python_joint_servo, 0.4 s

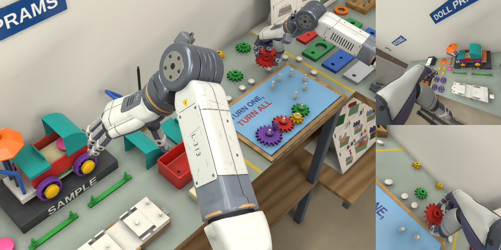R joints -30 46 50 92 54 -63 -2, 328 -699 72, 1 -1 -100, 87 -49 1, 34, tips 15 12 124, 15 79 126, 6 43 65, -10 41 58, -21 40 53. L joints 99 13 -70 79 61 -97 60, 625 -2 420, 0 0 -100, -100 0 0, 96, tips 15 12 123, 21 -106 124, 4 -106 125, -13 -107 122, -28 -104 102. Torso joints 723. Base. Camera 484 548 1074, 5 -68 -73, -100 -9 1
right.servo_j([-0.531, 0.800, 0.881, 1.603, 0.943, -1.092, -0.042])
right.gripper.move(0.034)
right.move_thumb(0.015, 0.012, 0.124)
right.move_index(0.015, 0.079, 0.126)
right.move_middle(0.006, 0.043, 0.065)
right.move_ring(-0.010, 0.041, 0.058)
right.move_little(-0.021, 0.040, 0.053)
left.servo_j([1.736, 0.219, -1.216, 1.386, 1.063, -1.698, 1.050])
left.gripper.move(0.096)
left.move_thumb(0.015, 0.012, 0.123)
left.move_index(0.021, -0.106, 0.124)
left.move_middle(0.004, -0.106, 0.125)
left.move_ring(-0.013, -0.107, 0.122)
left.move_little(-0.028, -0.104, 0.102)
torso.move(0.723)
base.move(0.000, 0.000, 0.000)

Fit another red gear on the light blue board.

right.servo_j([-0.741, 0.602, 1.025, 1.913, 1.041, -1.143, -0.151])
right.gripper.move(0.019)
right.move_thumb(0.015, 0.025, 0.123)
right.move_index(0.016, 0.066, 0.124)
right.move_middle(0.006, 0.044, 0.063)
right.move_ring(-0.011, 0.042, 0.056)
right.move_little(-0.021, 0.041, 0.052)
left.servo_j([1.737, 0.219, -1.216, 1.386, 1.063, -1.699, 1.050])
